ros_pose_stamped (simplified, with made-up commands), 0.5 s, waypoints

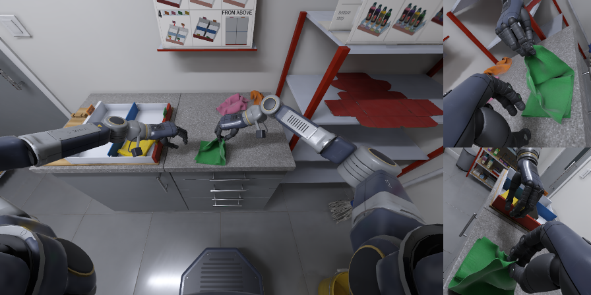R 555 -6 118, 4 27 -96, 11 96 27, 0, tips 17 46 122, 24 55 125, 6 53 124, -10 43 56, -22 42 51. L 543 175 102, 15 -31 -94, -43 83 -35, 26, tips 15 -27 124, 24 -67 125, 6 -68 126, -10 -40 66, -22 -39 59. Base. Head 0 52. Camera 110 1 634, 61 0 -79, 0 -100 0
right_pose: {position: {x: 0.5549, y: -0.0059, z: 0.1181}, orientation: {x: 0.059, y: 0.989, z: 0.135, w: 0.010}}
right_gripper: {position: 0.0000}
right_thumb: {thumb_x: 0.0168, thumb_y: 0.0456, thumb_z: 0.1218}
right_index: {index_x: 0.0236, index_y: 0.0550, index_z: 0.1245}
right_middle: {middle_x: 0.0059, middle_y: 0.0526, middle_z: 0.1235}
right_ring: {ring_x: -0.0100, ring_y: 0.0432, ring_z: 0.0558}
right_little: {little_x: -0.0218, little_y: 0.0420, little_z: 0.0506}
left_pose: {position: {x: 0.5429, y: 0.1749, z: 0.1025}, orientation: {x: -0.231, y: 0.957, z: -0.173, w: 0.039}}
left_gripper: {position: 0.0259}
left_thumb: {thumb_x: 0.0148, thumb_y: -0.0266, thumb_z: 0.1243}
left_index: {index_x: 0.0236, index_y: -0.0673, index_z: 0.1251}
left_middle: {middle_x: 0.0060, middle_y: -0.0677, middle_z: 0.1255}
left_ring: {ring_x: -0.0099, ring_y: -0.0401, ring_z: 0.0658}
left_little: {little_x: -0.0217, little_y: -0.0391, little_z: 0.0594}
base: {forward: 0.0000, left: 0.0000, turn_left: 0.000}
head: {pan: 0.000, tilt: 0.908}

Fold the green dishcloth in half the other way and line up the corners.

right_pose: {position: {x: 0.5550, y: -0.0057, z: 0.1180}, orientation: {x: 0.060, y: 0.989, z: 0.135, w: 0.010}}
right_gripper: {position: 0.0006}
right_thumb: {thumb_x: 0.0175, thumb_y: 0.0592, thumb_z: 0.1153}
right_index: {index_x: 0.0216, index_y: 0.0456, index_z: 0.1207}
right_middle: {middle_x: 0.0055, middle_y: 0.0464, middle_z: 0.1204}
right_ring: {ring_x: -0.0101, ring_y: 0.0428, ring_z: 0.0558}
right_little: {little_x: -0.0212, little_y: 0.0413, little_z: 0.0511}
left_pose: {position: {x: 0.5357, y: 0.1375, z: 0.0686}, orientation: {x: -0.132, y: 0.964, z: -0.229, w: 0.028}}
left_gripper: {position: 0.0335}
left_thumb: {thumb_x: 0.0147, thumb_y: -0.0230, thumb_z: 0.1243}
left_index: {index_x: 0.0236, index_y: -0.0707, index_z: 0.1251}
left_middle: {middle_x: 0.0060, middle_y: -0.0715, middle_z: 0.1256}
left_ring: {ring_x: -0.0099, ring_y: -0.0402, ring_z: 0.0654}
left_little: {little_x: -0.0214, little_y: -0.0392, little_z: 0.0591}
base: {forward: -0.0002, left: 0.0000, turn_left: 0.000}
